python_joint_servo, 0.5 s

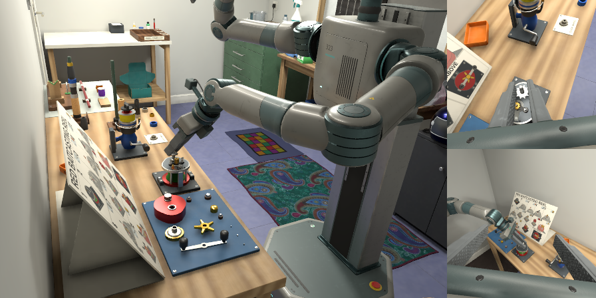R joints 74 70 -13 130 -72 77 34, 458 -267 497, 62 66 -42, 65 -73 -20, 128. L joints 83 28 -89 103 -109 53 20, 666 -40 98, 32 -53 -78, -86 -51 0, 22. Torso joints 627. Base. Camera 952 870 575, -40 -80 -45, -91 42 5
right.servo_j([1.292, 1.223, -0.227, 2.276, -1.254, 1.338, 0.588])
right.gripper.move(0.128)
left.servo_j([1.447, 0.495, -1.546, 1.798, -1.899, 0.918, 0.345])
left.gripper.move(0.022)
torso.move(0.627)
base.move(0.000, 0.000, 0.000)

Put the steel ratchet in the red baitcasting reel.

left.servo_j([1.426, 0.493, -1.553, 1.793, -1.921, 0.906, 0.346])
left.gripper.move(0.019)
